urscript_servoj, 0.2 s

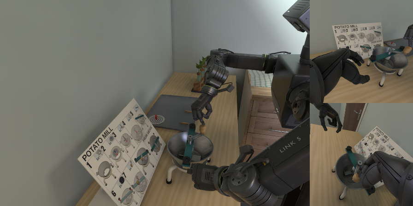R joints 93 7 -86 105 68 -63 67, 401 181 1050, -17 19 -97, 75 66 0, 0, tips 18 37 67, 15 40 104, 5 37 63, -8 34 56, -19 32 50. L joints 4 132 -51 112 31 43 110, 365 418 1035, 0 -64 -77, -100 0 0, 37, tips 12 -15 104, 20 -64 105, 5 -64 106, -8 -34 56, -18 -32 50. Torso joints 719. Base. Camera 340 841 1498, 33 -82 -47, -94 -33 -7
servoj([1.6279, 0.1263, -1.4977, 1.8355, 1.1948, -1.0998, 1.1702]) # right
rq_move(255) # right
set_thumb([0.018, 0.037, 0.067]) # right
set_index([0.015, 0.040, 0.104]) # right
set_middle([0.005, 0.037, 0.063]) # right
set_ring([-0.008, 0.034, 0.056]) # right
set_little([-0.019, 0.032, 0.050]) # right
servoj([0.0679, 2.3103, -0.8954, 1.9600, 0.5463, 0.7515, 1.9174]) # left
rq_move(139) # left
set_thumb([0.012, -0.015, 0.104]) # left
set_index([0.020, -0.064, 0.105]) # left
set_middle([0.005, -0.064, 0.106]) # left
set_ring([-0.008, -0.034, 0.056]) # left
set_little([-0.018, -0.032, 0.050]) # left
set_torso([0.719])
set_base([0.000, 0.000, 0.0000])

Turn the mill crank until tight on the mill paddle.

servoj([1.6159, 0.1414, -1.5053, 1.8373, 1.1877, -1.0888, 1.1580]) # right
set_thumb([0.019, 0.038, 0.068]) # right
set_index([0.015, 0.039, 0.104]) # right
set_middle([0.005, 0.036, 0.063]) # right
set_ring([-0.009, 0.034, 0.055]) # right
set_little([-0.018, 0.032, 0.051]) # right
rq_move(138) # left
set_index([0.020, -0.063, 0.106]) # left
set_little([-0.018, -0.032, 0.049]) # left
